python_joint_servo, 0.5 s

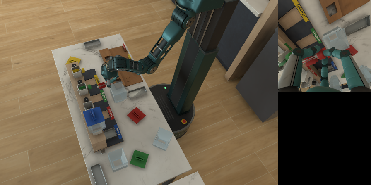R joints -14 30 103 -41 -111 -133, 526 36 186, 1 -2 -100, -55 84 -2, 17, tips 0 -22 152, 4 2 145, -20 12 152. Torso joints 644. Base. Camera 747 850 1347, -26 -49 -83, -92 38 6
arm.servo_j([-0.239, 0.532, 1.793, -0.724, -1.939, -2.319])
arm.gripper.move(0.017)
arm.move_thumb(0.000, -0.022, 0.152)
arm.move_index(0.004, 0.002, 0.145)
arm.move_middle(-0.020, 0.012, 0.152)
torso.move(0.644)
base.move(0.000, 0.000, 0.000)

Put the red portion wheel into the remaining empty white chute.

arm.servo_j([-0.356, 0.869, 1.286, -0.736, -1.876, -2.106])
arm.gripper.move(0.001)
arm.move_thumb(-0.001, 0.004, 0.138)
arm.move_index(-0.007, -0.005, 0.136)
arm.move_middle(0.009, -0.010, 0.131)
